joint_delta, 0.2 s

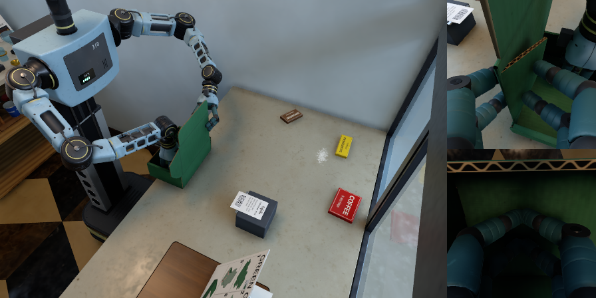R joints 57 20 -82 86 59 -84 -25, 443 -36 17, 1 1 -100, -1 100 1, 0, tips 18 -4 130, 19 6 130, -19 5 130, -19 -5 130. L joints 65 58 -84 99 128 -32 25, 522 99 164, 28 -82 -50, -95 -32 0, 15, tips 18 19 130, 19 -12 128, -19 -17 130, -19 8 127. Torso joints 793. Base. Camera 1007 -688 1024, -31 61 -73, 89 46 0

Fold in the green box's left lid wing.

R492495494482495512493500t500512494i500481490m500481490r500519490 L490517513497515483481554t500527500i500469502m500473501r500529504 T499 B500500500
